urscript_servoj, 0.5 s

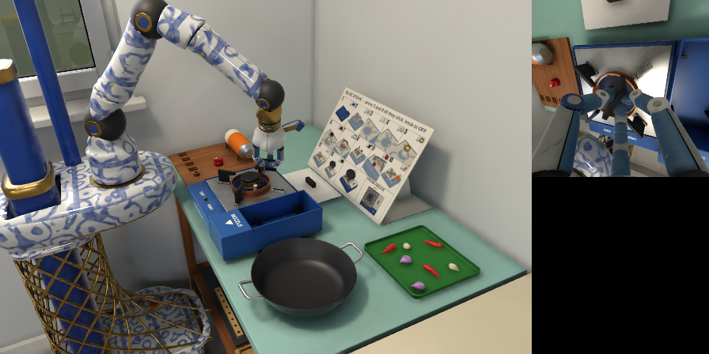R joints 40 30 5 101 22 59 74, 468 -186 162, 11 36 -93, -51 -78 -36, 3, tips 0 -15 146, 6 4 146, -5 4 146. Torso joints 525. Base. Camera 54 -1198 738, 32 81 -50, 92 -39 -5
servoj([0.6915, 0.5246, 0.0845, 1.7553, 0.3784, 1.0213, 1.2888])
rq_move(249)
set_thumb([0.000, -0.015, 0.146])
set_index([0.006, 0.004, 0.146])
set_middle([-0.005, 0.004, 0.146])
set_torso([0.525])
set_base([0.000, 0.000, 0.0000])

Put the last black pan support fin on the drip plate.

servoj([0.6875, 0.6332, 0.0305, 1.7047, 0.4298, 0.9786, 1.4323])
rq_move(255)
set_thumb([0.000, -0.002, 0.140])
set_index([-0.009, -0.005, 0.136])
set_middle([0.009, -0.005, 0.136])
set_base([0.000, 0.000, 0.0001])
